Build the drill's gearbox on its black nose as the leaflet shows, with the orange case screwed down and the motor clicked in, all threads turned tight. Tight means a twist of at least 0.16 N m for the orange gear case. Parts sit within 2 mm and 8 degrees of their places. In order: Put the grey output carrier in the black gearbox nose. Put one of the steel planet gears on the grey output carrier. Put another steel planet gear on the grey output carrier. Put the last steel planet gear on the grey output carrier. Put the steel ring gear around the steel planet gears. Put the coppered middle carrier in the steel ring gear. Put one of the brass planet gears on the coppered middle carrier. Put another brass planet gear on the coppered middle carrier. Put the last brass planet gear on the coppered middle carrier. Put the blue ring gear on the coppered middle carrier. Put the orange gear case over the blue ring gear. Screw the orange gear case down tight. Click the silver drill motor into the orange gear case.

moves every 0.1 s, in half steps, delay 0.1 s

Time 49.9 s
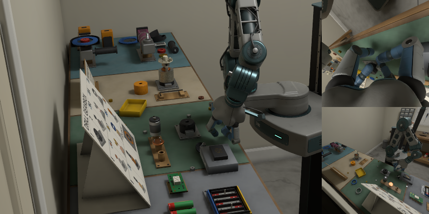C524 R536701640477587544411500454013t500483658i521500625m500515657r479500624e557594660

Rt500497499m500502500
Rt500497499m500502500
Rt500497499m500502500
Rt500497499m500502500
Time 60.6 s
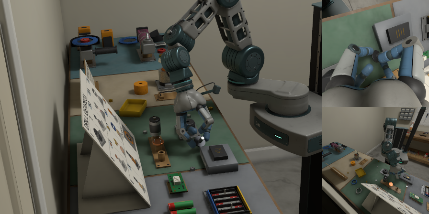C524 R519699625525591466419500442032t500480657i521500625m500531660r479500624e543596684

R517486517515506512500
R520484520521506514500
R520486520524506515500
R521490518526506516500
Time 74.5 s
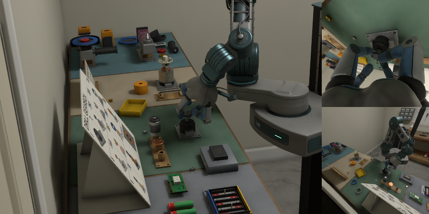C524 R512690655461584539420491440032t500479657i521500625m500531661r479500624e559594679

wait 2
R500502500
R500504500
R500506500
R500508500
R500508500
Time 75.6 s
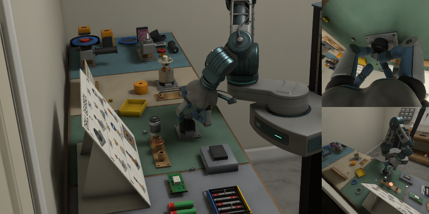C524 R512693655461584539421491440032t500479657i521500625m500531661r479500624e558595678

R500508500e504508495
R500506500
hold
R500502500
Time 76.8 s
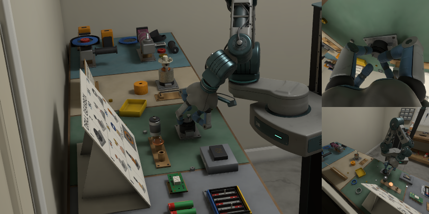C524 R512695655461584539421491440039t500475656i521500625m500534660r479500624e559596677

Rt500491501m500503499
Rt500491502m500503499
Rm500503499
Rm500503499
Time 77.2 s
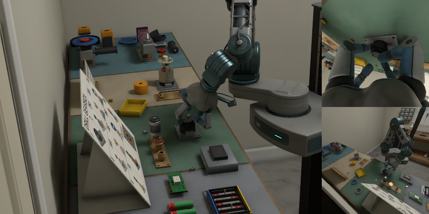C524 R512695655461584539421491440053t500465657i521500625m500537659r479500624e559596677

Rm500503499
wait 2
R500494500
R498488499
R497484501498500495500
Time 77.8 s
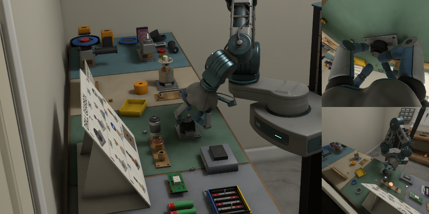C524 R512694655461584539421491440058t500464657i521500625m500540658r479500624e559596677

R496480501491498490500
R495478502485494484500
R495478502482492479500
R495478502479492475500
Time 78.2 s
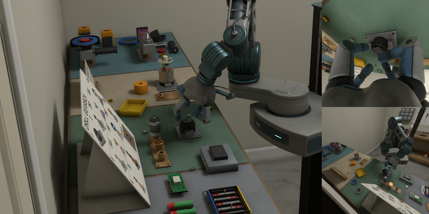C524 R511691655465587534421492439058t500464657i521500625m500540658r479500624e559594684

R493478502477492475500
R494478504477492475500
R495480502477492475500
R496482501478492477500
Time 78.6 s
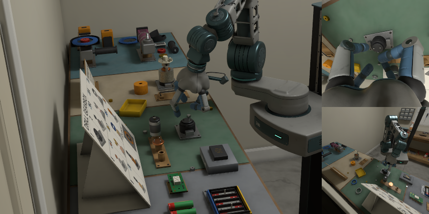C524 R510686655482597517424497435058t500464657i521500625m500540658r479500624e562593695

R495486502480494480500
R497490503485494484500
R497494501490496488500
R498498499494498494500
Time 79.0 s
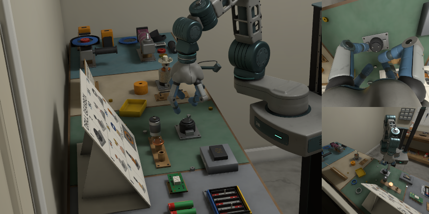C524 R510683656497600503428499431058t500464657i521500625m500540658r479500624e563593699

hold
hold
R500498500
hold
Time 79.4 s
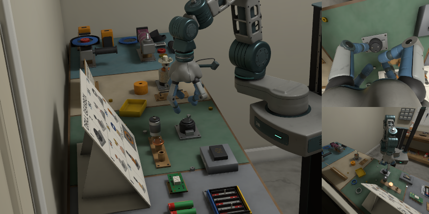C524 R510683655499600500428500430058t500464657i521500625m500540658r479500624e562593699

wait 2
Rt500497501i502500504m500503501r498500504
Rt500484504i515500521m500516504r485500521
Rt500468505i543500534m500529504r457500534
Rt500456501i560500529m500544500r440500529
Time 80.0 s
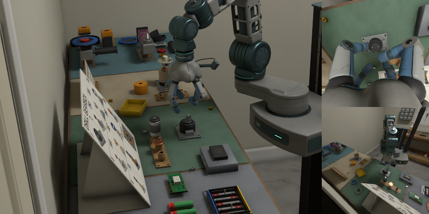C524 R510683655499600500428500430060t500462658i522500626m500542658r478500626e562593699

Rt500460496i555500515m500540496r445500515
hold
Rt500487497i515500499r485500499
Rt500495499i510500498r490500498
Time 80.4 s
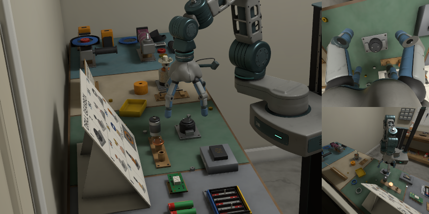C524 R510683655499600500428500430158t500412659i584500659m500588659r417500659e562593699

hold
R500500489t500512500i491500499m500488500r510500499
R500498470500498500500t500512500i489500500r511500500
R500494447501496498500t500510499i489500499m500489499r511500499
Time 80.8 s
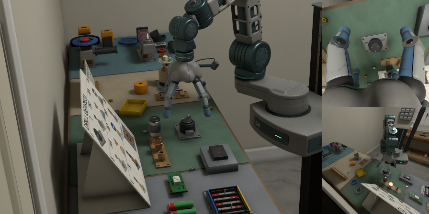C524 R510683655499600500428500431160t500409658i591500658m500591658r410500658e562593699

R501492428501496498500t500510499i490500499m500490499r510500499
R500492413500494500500t500511500i490500500m500489500r511500500
R501492403500494500500t500512500i488500500m500488500r512500500
R502490396500494500500t500512500i488500500m500488500r512500500
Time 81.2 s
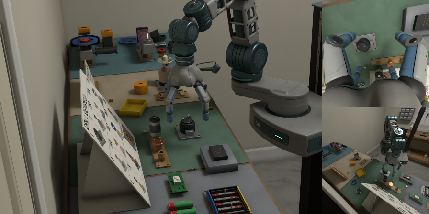C524 R510681640500600500430500428132t500425658i576500658m500576657r425500657e556594691

R502490394497494501500t500511500i489500500m500488500r511500500
R502492396497494501500t500512500i489500500m500488500r512500500
R502494396500494500500t500512500i488500500m500488500r512500500
R501502398500494500500t500512500i489500500m500488500r512500500
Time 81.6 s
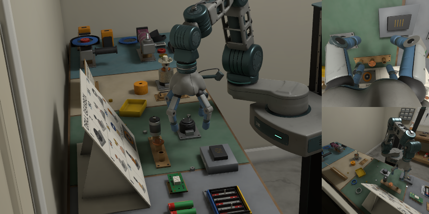C524 R511679618500600500434500425104t500439658i563500658m500562657r438500658e549596676

R501510404500494500500t500512500i488500500m500488500r512500500e475526427
R501520422497494501500t500512500i488500500m500488500r512500500
R501534445497496501500t500512500i488500500m500488500r512500500
R501538468t500513500i487500500m500488500r512500500
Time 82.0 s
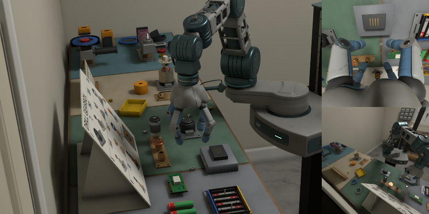C524 R511681598500600501437501422075t500454658i550500658m500548658r452500658e544601660

R500534487t500513500i487500500m500488500r513500500
R499524497t500513500i487500500m500488500r513500500
R499514502t500513500i487500500m500488500r513500500
R499506502500498500500t500508500i487500500m500488500r513500500
